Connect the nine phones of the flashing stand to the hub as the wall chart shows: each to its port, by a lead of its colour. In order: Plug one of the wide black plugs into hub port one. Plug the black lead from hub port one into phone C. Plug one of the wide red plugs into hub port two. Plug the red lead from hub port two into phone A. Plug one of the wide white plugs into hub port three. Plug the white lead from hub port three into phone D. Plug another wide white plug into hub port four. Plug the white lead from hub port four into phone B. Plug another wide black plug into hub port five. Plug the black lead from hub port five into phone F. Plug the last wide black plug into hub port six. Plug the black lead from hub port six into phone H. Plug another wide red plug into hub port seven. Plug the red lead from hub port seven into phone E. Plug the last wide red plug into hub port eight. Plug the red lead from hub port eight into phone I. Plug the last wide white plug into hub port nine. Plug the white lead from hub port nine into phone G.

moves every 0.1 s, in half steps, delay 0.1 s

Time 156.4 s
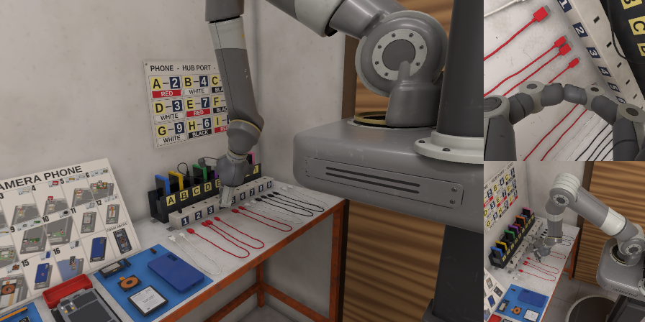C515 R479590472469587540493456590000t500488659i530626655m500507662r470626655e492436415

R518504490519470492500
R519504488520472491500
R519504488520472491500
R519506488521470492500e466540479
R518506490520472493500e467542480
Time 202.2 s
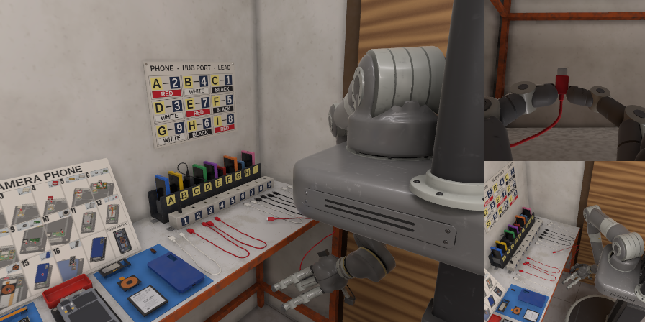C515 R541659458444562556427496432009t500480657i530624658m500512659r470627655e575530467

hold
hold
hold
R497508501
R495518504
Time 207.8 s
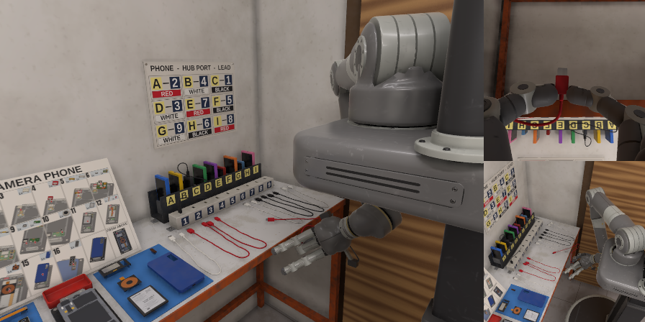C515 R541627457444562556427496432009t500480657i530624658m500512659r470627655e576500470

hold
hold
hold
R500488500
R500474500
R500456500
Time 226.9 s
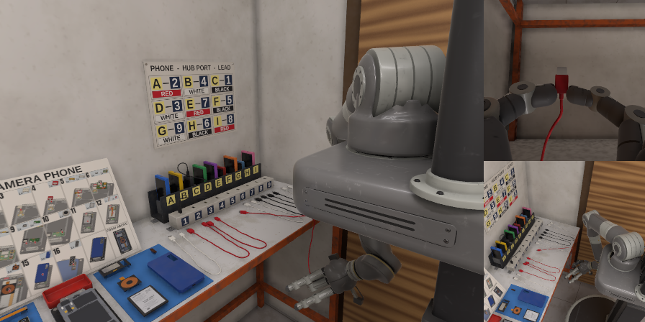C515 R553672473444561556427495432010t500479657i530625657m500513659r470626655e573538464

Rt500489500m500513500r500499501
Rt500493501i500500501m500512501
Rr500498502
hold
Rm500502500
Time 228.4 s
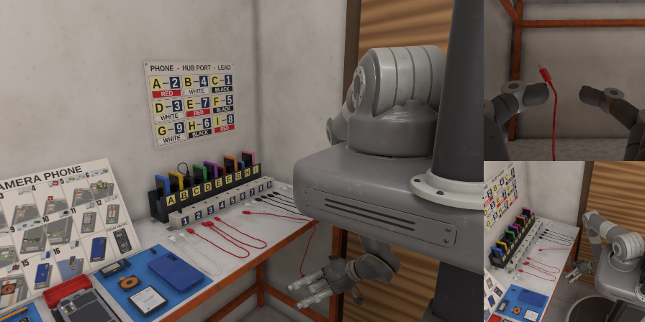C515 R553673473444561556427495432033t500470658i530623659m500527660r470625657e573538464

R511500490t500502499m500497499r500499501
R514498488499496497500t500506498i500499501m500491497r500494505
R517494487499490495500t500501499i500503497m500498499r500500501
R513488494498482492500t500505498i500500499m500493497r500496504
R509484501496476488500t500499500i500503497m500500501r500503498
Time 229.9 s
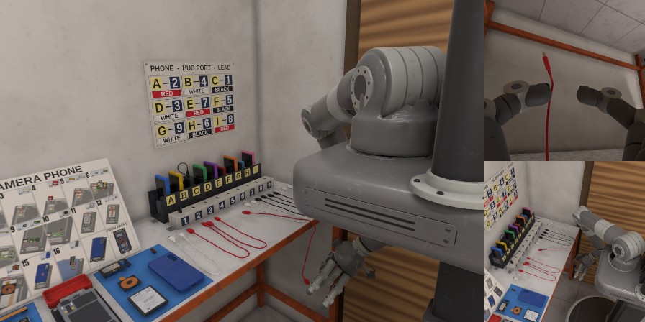C515 R559666471439574527460501408027t500473658i530625657m500524660r470625657e556528468

hold
hold
hold
R500502504498494499500
R500506512498488499500
R499510521499480497500
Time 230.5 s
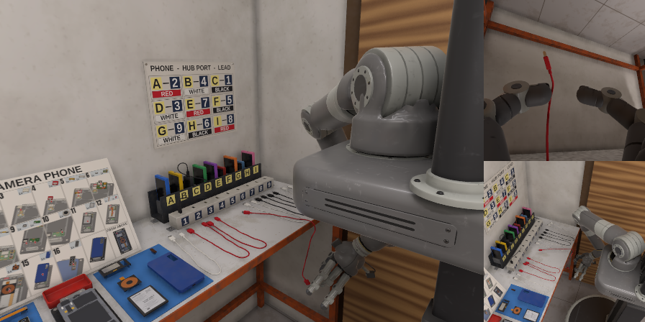C515 R559666471438574525462500407027t500473658i530625657m500524660r470625657e555528468

R501514526500474496500
R500514531499472497500
R501514529499474497500
R501510522499480497500
R499506513499486497500
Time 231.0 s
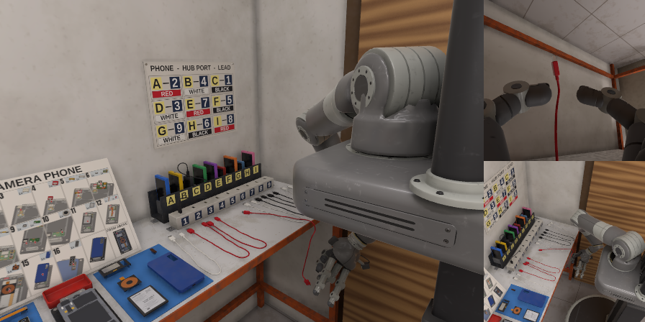C515 R559670478436576510485500401027t500473658i530625657m500524660r470625657e552533466

R500504507
R501500503500498500500
hold
hold
R497500498503504495500
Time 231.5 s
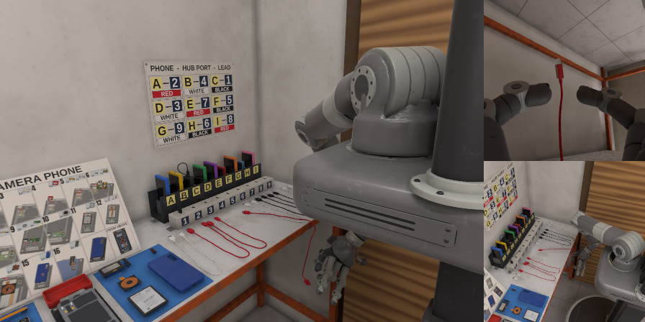C515 R559670479436577505491500400027t500473658i530625657m500524660r470625657e551534466

R494498494504506489500
R491496492507508481500
R490496489510512476500
R488498488511514474500
R487502490510514471500e412482480
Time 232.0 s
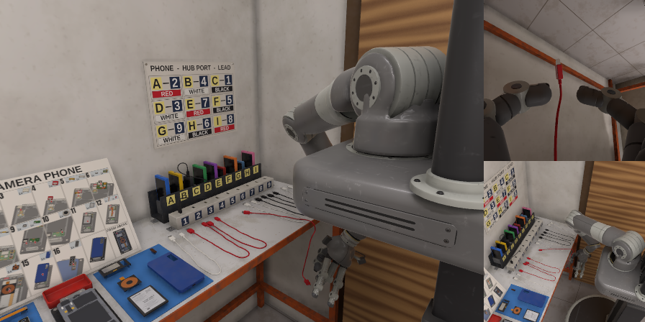C515 R558670478447584514485507401027t500473658i530625657m500524660r470625657e540529465

R481512496511514469500
R477524503511514469500
R474532508510514471500
R473534510509514473500
R477528512509512477500
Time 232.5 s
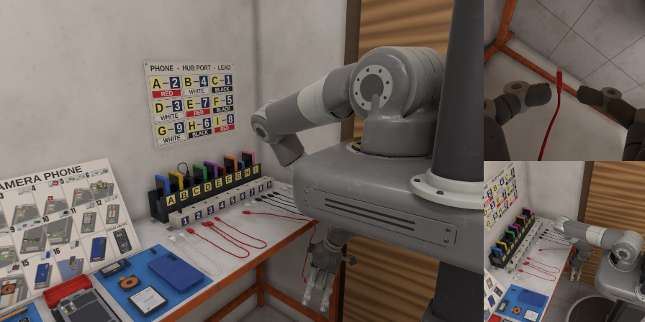C515 R553675478474592528477522405027t500473658i530625657m500524660r470625657e517528457

R480520514506508483500
R488510512503504490500
R495504509502502497500
R499500506
hold
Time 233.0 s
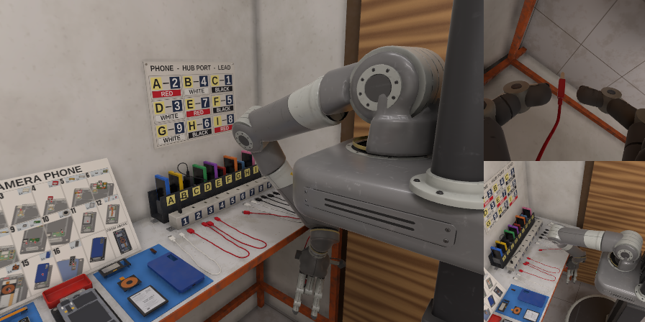C515 R549679481488593534474530408027t500473658i530625657m500524660r470625657e506531449

hold
hold
hold
hold
hold
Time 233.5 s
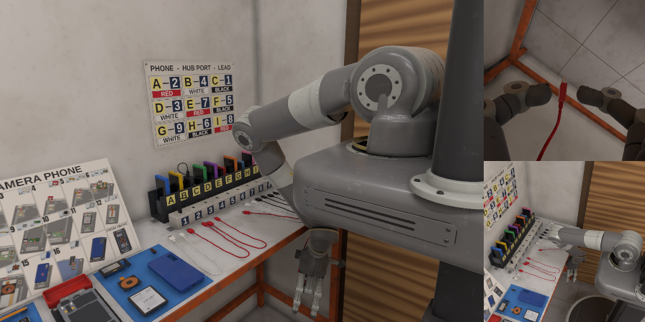C515 R549679482488593534474530408027t500473658i530625657m500524660r470625657e506531449

hold
hold
hold
hold
Rt500504500m500497500
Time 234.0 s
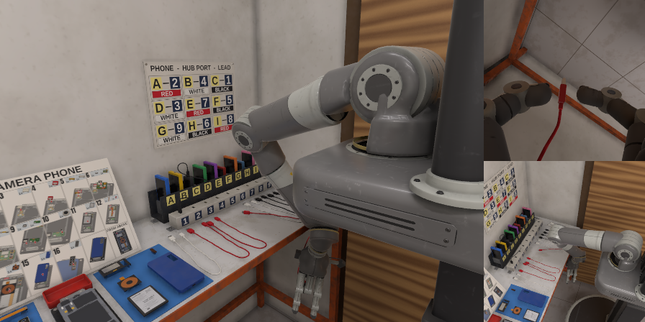C515 R549679482488593534474530408027t500473658i530625657m500524660r470625657e506531449

Rt500505500m500495500
Rt500505500
Rt500504500m500495500
Rt500503500m500495500
Rt500503500m500495500
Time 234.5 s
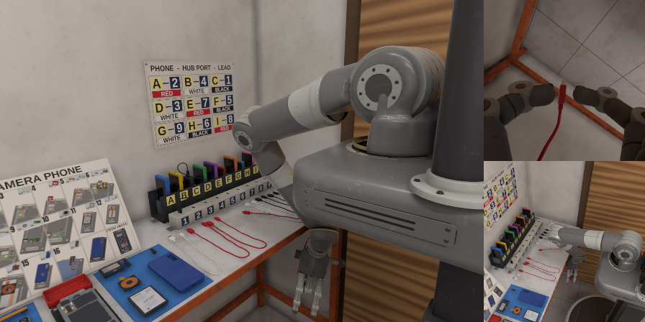C515 R549679482488593534474530408018t500478658i530625657m500519660r470625657e506531449

Rt500503500m500495500
Rt500504500m500495500
Rt500504500m500495500
Rt500504500m500495500
Rt500504499m500495500
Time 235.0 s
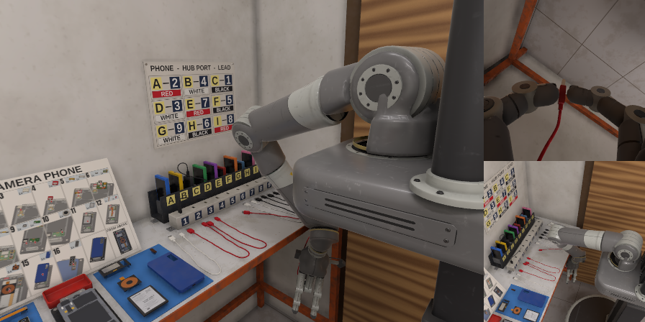C515 R549679482488593534474530408007t500482658i530625657m500512660r470625657e506531449

Rt500505499m500496500
Rm500497500
Rt500502499i500499501m500496498r500499501
Rt500506496i500496504m500487492r500494505
Rt500511492i500493506m500480485r500493506
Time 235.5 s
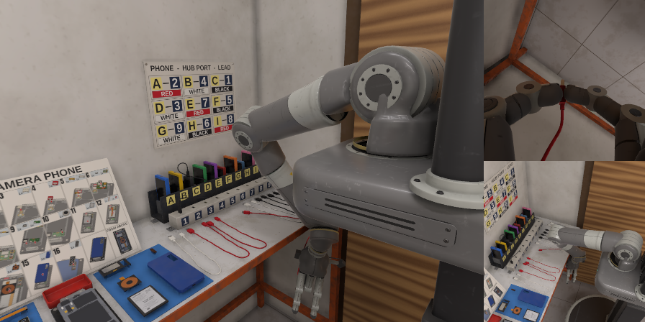C515 R549679482488593534474530408000t500486659i530625657m500509661r470625657e506531449

Rt500513491i500492507m500478484r500493506
Rt500515491i500490508m500477484r500492506
Rt500515490i500493505r500492506
Ri500505496r500509492
Ri500505496m500481488
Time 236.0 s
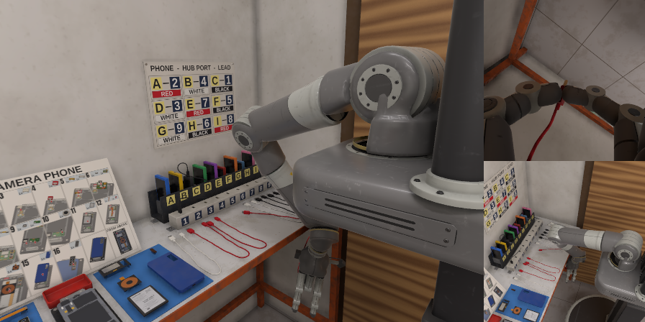C515 R549679482488593534474530408000t500484660i530613667m500506658r470614665e506531449

Ri500507494m500483488
Ri500506495
Ri500507493
Ri500507493
Ri500504496
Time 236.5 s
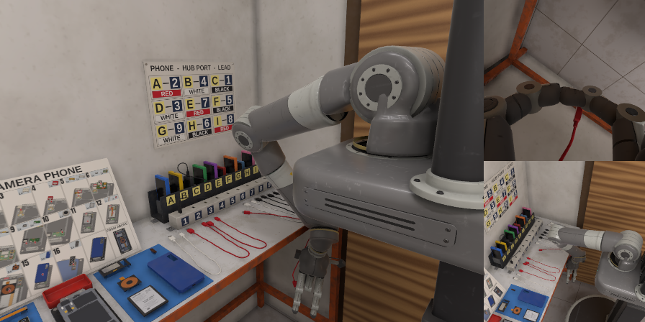C515 R549679482488593534474530408000t500486659i530623659m500503656r470626656e506531449

hold
Ri500505496
Ri500505496
Ri500504496
Ri500501498
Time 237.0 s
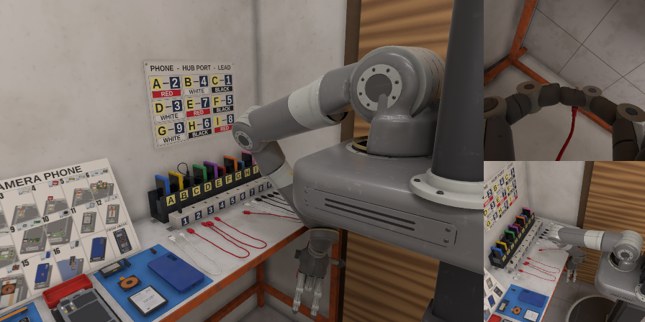C515 R549679482488593534474530408000t500486659i530625657m500503656r470626656e506531449

Ri500502498
Ri500504496
Ri500505496
hold
Rt500499499i500498501m500499499r500499501
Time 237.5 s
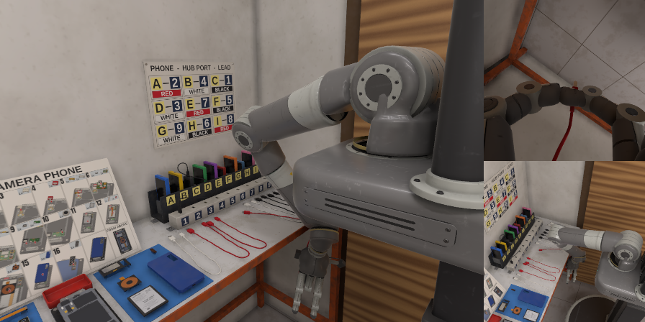C515 R549679482488593534474530408000t500486659i530626655m500503656r470626656e506531449

Rt500490501i500498502m500519504
Rt500486500m500522504
hold
Rt500493499
hold
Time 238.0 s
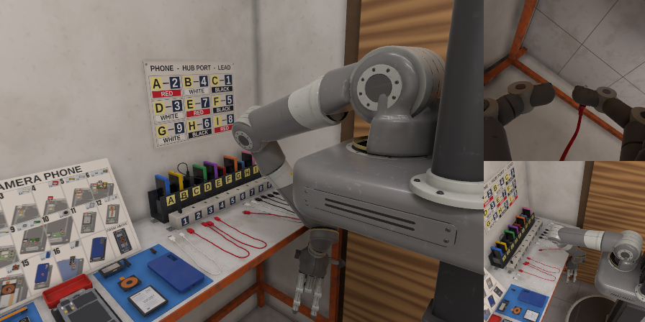C515 R549679482488593534474530408023t500475659i530625656m500522660r470625656e506531449

Rt500500499m500501500
hold
Rt500501500m500499500
hold
hold
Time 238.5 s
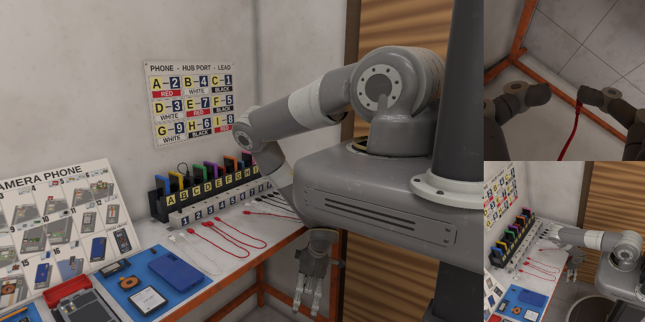C515 R549679482488593534474530408028t500473658i530625657m500525660r470625657e506531449

hold
hold
R503494495
R503486490
R504482489
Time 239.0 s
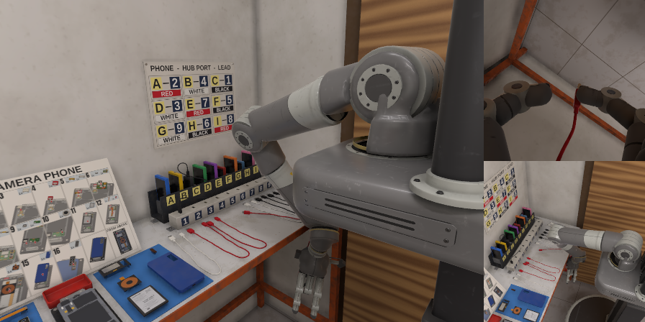C515 R550679481488593534474530408027t500474658i530625657m500524660r470625657e506531449

R503484490
R501490494
R499498497
hold
hold
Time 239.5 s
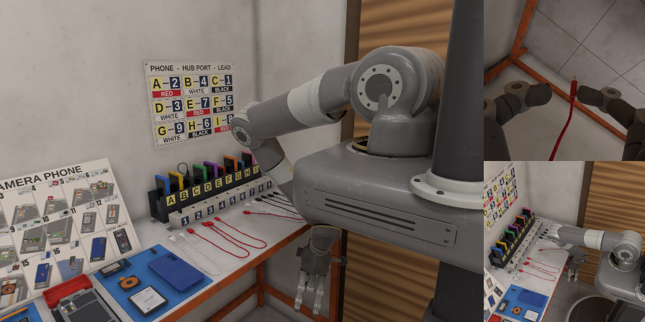C515 R550676479488593534474530408027t500474658i530625657m500524660r470625657e505528449

hold
hold
hold
hold
hold
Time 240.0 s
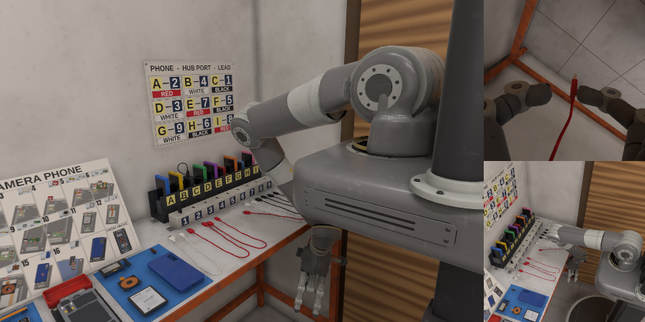C515 R550676479488593534474530408027t500474658i530625657m500524660r470625657e505528449

Re506494506
Re523486521
Re536474533
Re542474535
Re545472534
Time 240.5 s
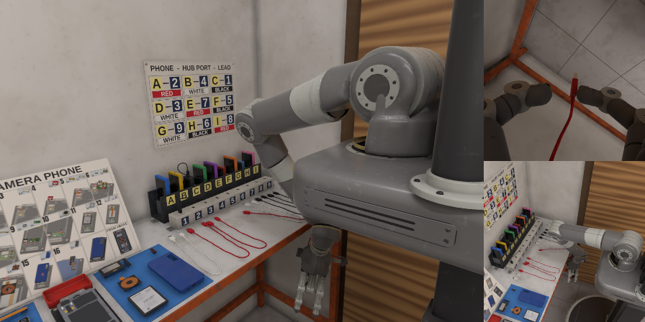C515 R550676479489593534474530408027t500474658i530625657m500524660r470625657e509526454

Re549478532
Re548480529
Re549480527
R502500501500498504500
R505500499501498510500e545502518
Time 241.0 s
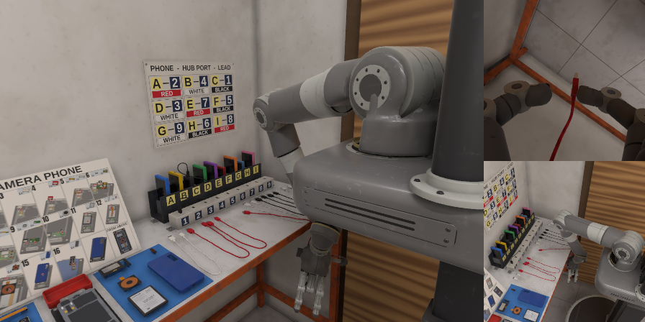C515 R550676479489593534474531408027t500474658i530625657m500524660r470625657e522520462

R507502497501494517500
R509504496502492524500
R513506498503492530500
R513504498505490531500
R512502496504490533500
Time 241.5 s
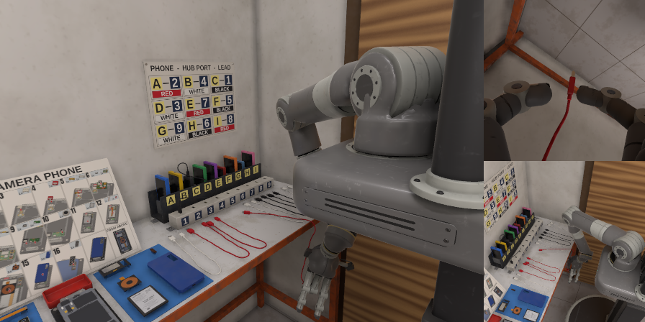C515 R552677479471589535474528408027t500474658i530625657m500524660r470625657e540522467

R511502493504490533500
R511500493504490533500
R510498492504490533500
R507494492505490531500
R505492491505490531500
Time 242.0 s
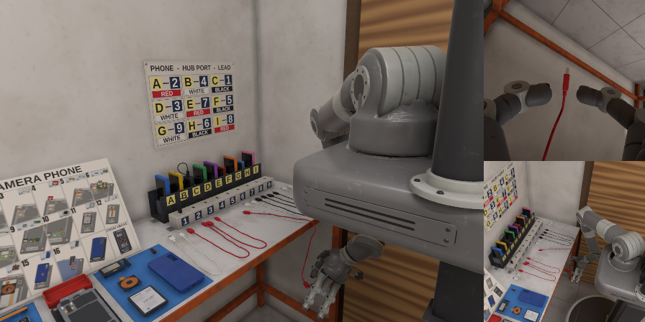C515 R554676477443575534474523406027t500474658i530625657m500524660r470625657e564531467

R504492489503490530500
R504494489503490530500e575536473
R504494493503492525500e570530472
R505496496501494517500e550522479
R502498497502496508500
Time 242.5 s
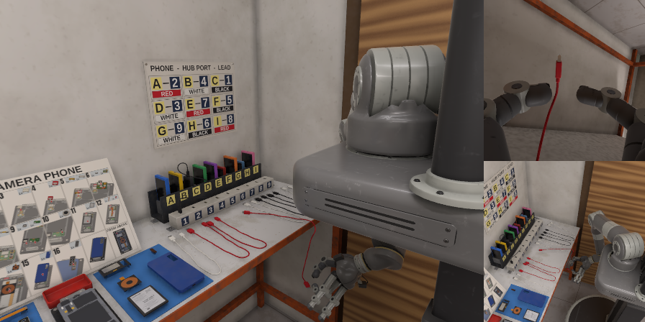C515 R555674475423555531477520405027t500474658i530625657m500524660r470625657e583540461

hold
hold
R500500500495506501500
R498500499490512501500
R497498498485518502500
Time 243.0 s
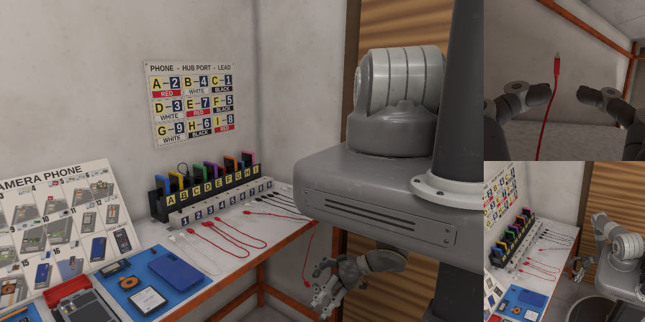C515 R555674474420552530476518405027t500474658i530625657m500524660r470625657e586542459

R495496497481524505500
R495496497478528505500
R496496495478528505500
R496496495480528507500
R496498495480528507500
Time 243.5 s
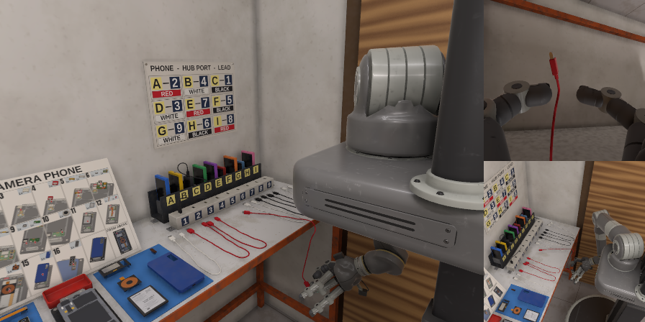C515 R554673474426555538454500411027t500474658i530625657m500524660r470625657e588538460

R497498498481528508500
R495496497481528508500
R496496495481528508500
R495496497482530510500
R493498496482530510500
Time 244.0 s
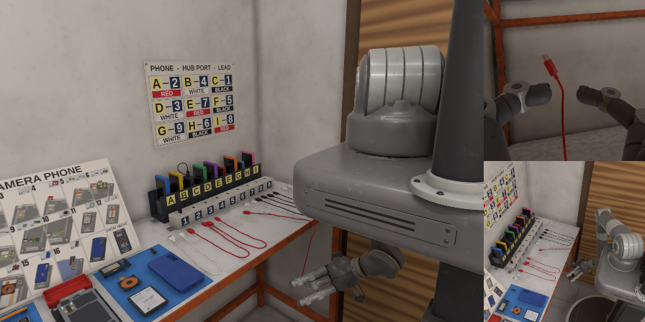C515 R553672473434558547432480429027t500474658i530625657m500524660r470625657e593535460

R495498497482530510500
R496496495484530511500
R496496495486528512500
R495496497486528512500
R495498497486530512500
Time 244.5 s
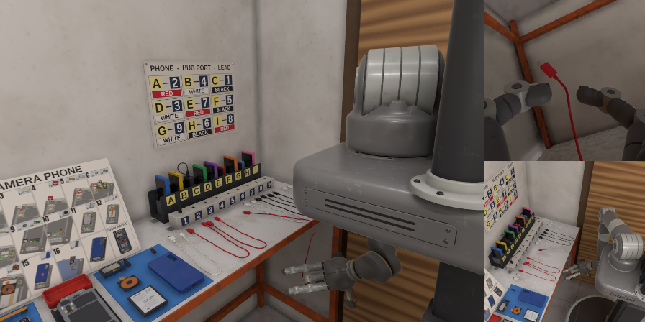C515 R551671472443560556418462457027t500474658i530625657m500524660r470625657e599534458

R495496497487530513500
R494496494487530513500
R495498497487530513500
R495500497485528514500
R496500500482526515500
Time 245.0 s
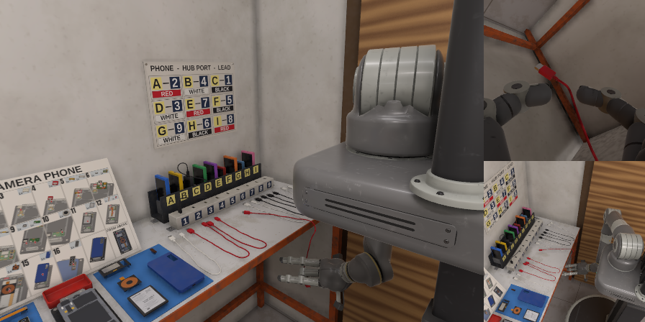C515 R550671471453561563416448488027t500474658i530625657m500524660r470625657e606536454

R495500504480526514500
R496502507478524513500
R496502507477522512500
R496502507477524512500
R496502507477526512500
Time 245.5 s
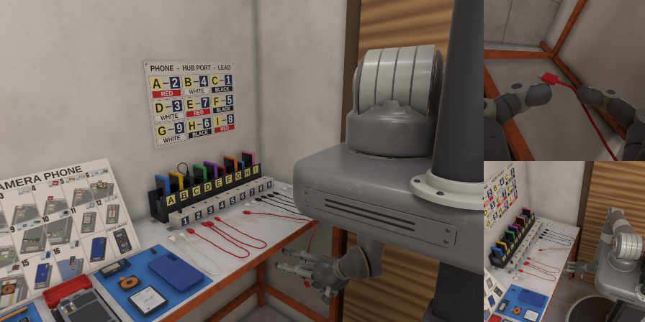C515 R549671472460568561424438519027t500474658i530625657m500524660r470625657e609533453

R496504507478526513500
R498504508479526511500
R498502508478526510500e508488498
R496502507478526510500
R495502509480526509500
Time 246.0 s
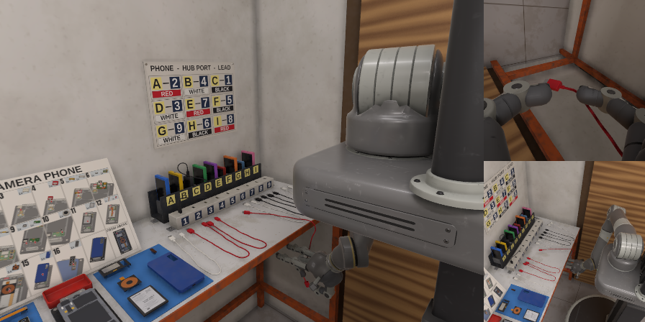C515 R548672474467577555441438551027t500474658i530625657m500524660r470625657e611530453

R495502509480528509500
R496504507480528509500
R496504507480528509500
R496502507481530508500
R496502507483530506500
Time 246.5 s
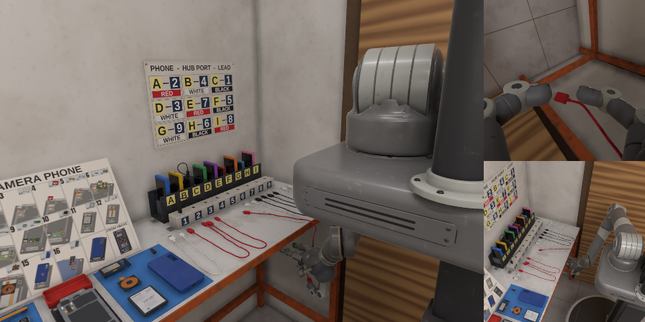C515 R547674476473584547464446576027t500474658i530625657m500524660r470625657e611528453

R496504507483530506500
R495502509484530507500
R496502507484530507500
R496502507485530505500e488496509
R496502507489522503500e489498507
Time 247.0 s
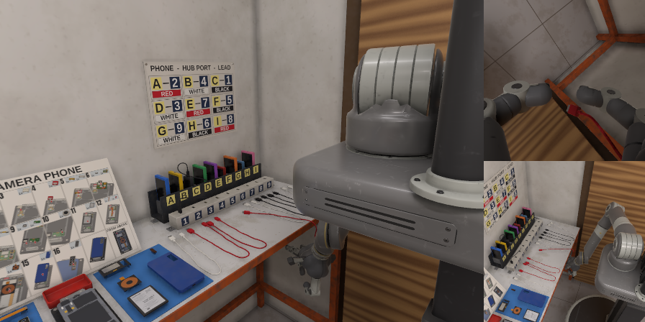C515 R546674478480589540493458590027t500474658i530625657m500524660r470625657e608526456

R498502503492514502500e491496507
R499500502496508500500
R500500500
R500500500
hold
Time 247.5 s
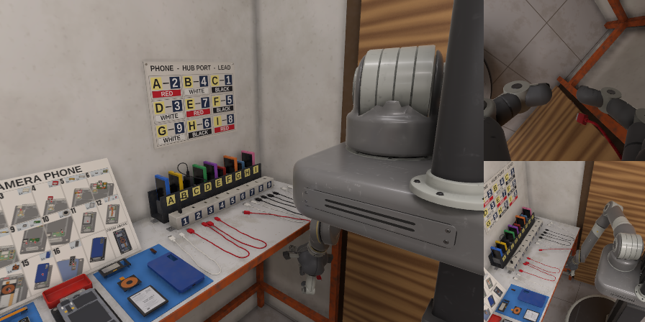C515 R546675479484592536505464593027t500474658i530625657m500524660r470625657e606526457

hold
hold
hold
hold
hold
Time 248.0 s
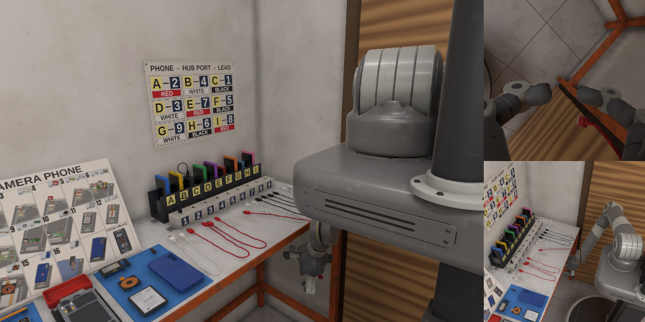C515 R546675479484592537505464593027t500474658i530625657m500524660r470625657e606526457

hold
R501500498503494499500
R501500498507486497500
R502502497510480492500
R503504495513474489500
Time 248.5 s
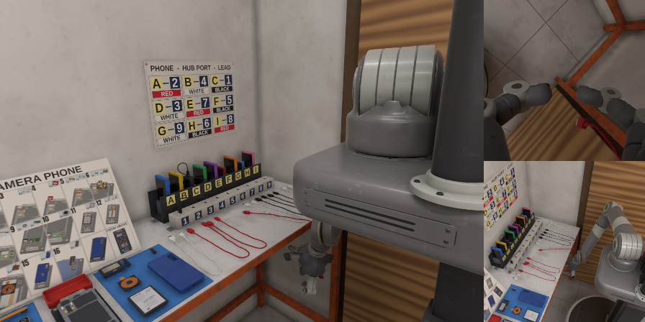C515 R546675479483591538500462592027t500474658i530625657m500524660r470625657e606526457

R501504494514470488500e496508500
R503502495514470488500
R503502495515470486500
R503502495515470486500
R503502495515472486500
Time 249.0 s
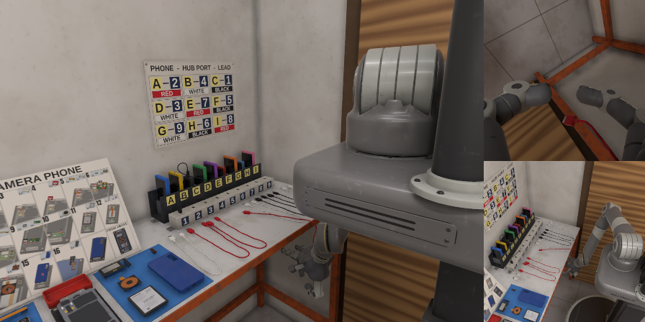C515 R547676477482587545470451582027t500474658i530625657m500524660r470625657e603528458

R503502495515472486500
R503502495515472483500
R501504494515472483500
R502504492515474483500e482514503
R503502495518474483500e485514502
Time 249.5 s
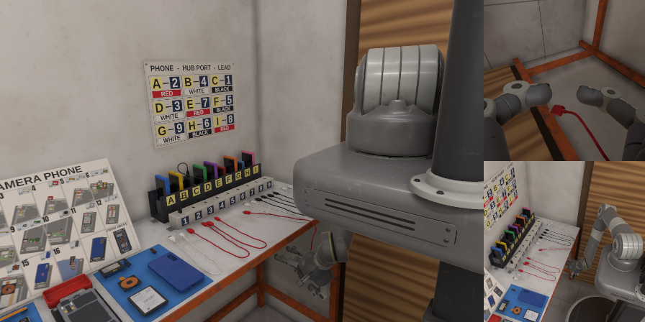C515 R548676476481583553441448562027t500474658i530625657m500524660r470625657e597529460

R503502495518474483500
R500502496516472481500
R503504495516474481500
R502504497515474483500
R503502499513472482500
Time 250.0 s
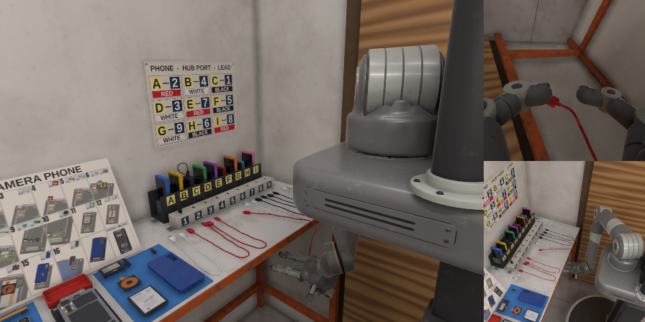C515 R548677475480577560420452535027t500474658i530625657m500524660r470625657e591533462

R502500501512470484500
R502500501512470484500
R501500503512470484500e482504503
R501500503513470487500
R503500502513470487500
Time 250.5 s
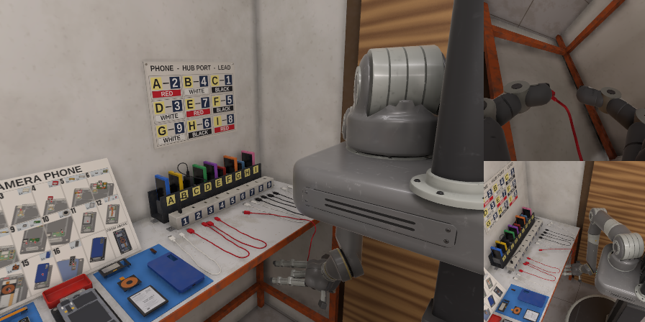C515 R548677475474573563407464504027t500474658i530625657m500524660r470625657e583534463

R501500503513472487500
R501500503514472485500
R501500503514470485500
R501500503515470486500
R501500503516472484500
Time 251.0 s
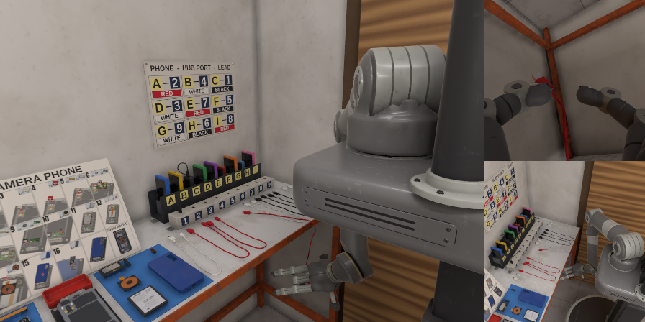C515 R549677476465569563406478472027t500474658i530625657m500524660r470625657e577535464

R502500504516472484500
R502500504515472486500
R502500501515474486500e498510496
R501500503518474485500e517510494
R502500504518474485500e523510493
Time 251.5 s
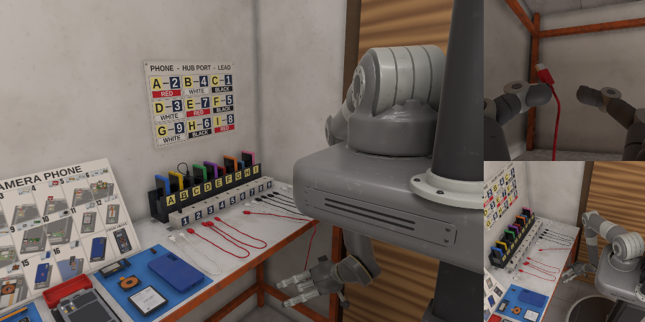C515 R549677477457565563416498445027t500474658i530625657m500524660r470625657e572538464

R501500503513480489500e519506495
R502500501509488493500
R500500500504494498500
hold
hold
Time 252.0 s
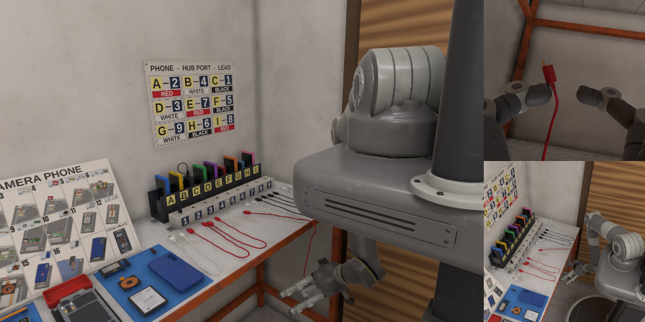C515 R549677477453562563427512433027t500474658i530625657m500524660r470625657e576540463

hold
R500500500499498495500
R501500498496496488500e483484509
R499502497493494480500
R500504496491492476500
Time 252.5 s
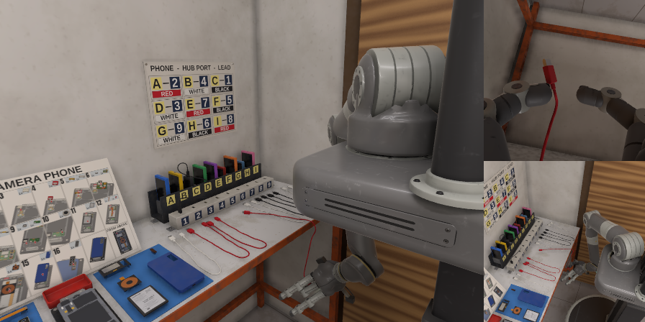C515 R549677477456566560429515431027t500474658i530625657m500524660r470625657e574538464

R499504497489490472500
R498504496487490471500
R501502498487490471500
R504502498488490469500
R506500501488490469500
